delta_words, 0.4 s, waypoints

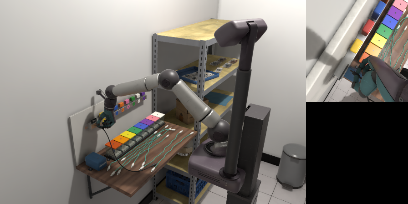R -307 786 1380, -56 69 -46, 36 70 62, 1, tips 19 35 106, 19 56 107, 7 45 63, -10 43 56, -22 42 51. Base. Camera 1854, 0 41 91, 100 0 0

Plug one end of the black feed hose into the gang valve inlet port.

R left 7 away 4 ccw 4 tipleft 1 close 1t501506498i501493496m500500500r500500499l501499502 B500501500
